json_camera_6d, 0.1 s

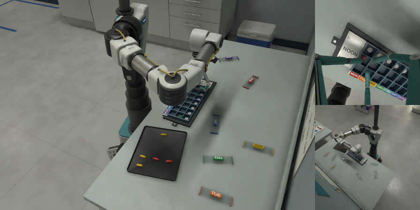R 205 -80 1366, 7 74 67, -46 62 -64, 35, tips 0 -23 168, 21 12 168, -21 12 168. Base. Camera 1744, -7 -73 -68
{"arm": {"position": [0.205, -0.080, 1.366], "rotation": [0.887, 0.263, -0.379, -0.456, 0.621, -0.637], "gripper": 0.035, "thumb": [0.000, -0.023, 0.168], "index": [0.021, 0.012, 0.168], "middle": [-0.021, 0.012, 0.168]}, "base": [0.000, 0.000, 0.000]}

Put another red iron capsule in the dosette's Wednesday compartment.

{"arm": {"position": [0.184, -0.056, 1.315], "rotation": [0.906, 0.236, -0.350, -0.417, 0.633, -0.652], "gripper": 0.030, "thumb": [0.000, -0.022, 0.167], "index": [0.020, 0.012, 0.167], "middle": [-0.020, 0.011, 0.167]}, "base": [0.000, 0.000, 0.000]}
